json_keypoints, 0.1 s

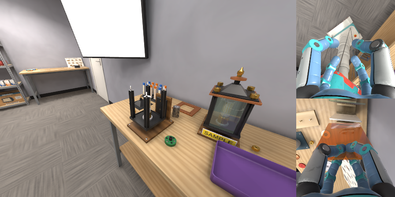R 128 -824 1082, 1 0 -100, -44 -90 0, 2, tips 0 -7 121, 8 0 122, 0 8 122, -8 0 122. L 271 331 1183, 0 2 -100, 98 17 0, 35, tips 0 24 123, 24 0 123, 0 -25 123, -24 0 123. Base. Head -16 24. Camera 164 -26 1167, 88 -25 -41, -28 -96 0
{"right": {"points": [127.7, -823.9, 1201.6, 133.2, -814.4, 1081.7, 123.8, -833.9, 1081.6], "thumb": [0.0, -7.2, 121.3], "index": [8.3, 0.0, 122.0], "middle": [0.0, 7.8, 122.5], "ring": [-7.6, 0.0, 122.2]}, "left": {"points": [271.2, 328.2, 1302.9, 297.8, 335.4, 1182.9, 243.4, 325.8, 1182.9], "thumb": [0.0, 23.9, 123.0], "index": [24.4, 0.0, 122.7], "middle": [0.0, -24.8, 123.1], "ring": [-23.6, 0.0, 122.8]}, "base": [0.0, 0.0, 0.000], "head": [-0.281, 0.422]}

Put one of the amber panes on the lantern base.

{"right": {"points": [162.5, -813.1, 1237.6, 166.4, -803.8, 1117.6, 160.1, -822.8, 1117.6], "thumb": [0.0, 18.8, 99.3], "index": [-29.6, 1.0, 81.0], "middle": [0.0, -30.9, 79.8], "ring": [30.3, 1.0, 80.2]}, "left": {"points": [271.1, 328.5, 1302.8, 297.8, 335.7, 1182.8, 243.2, 326.0, 1182.9], "thumb": [0.0, 23.4, 122.6], "index": [24.5, 0.0, 122.7], "middle": [0.0, -25.5, 122.7], "ring": [-23.5, 0.0, 122.5]}}
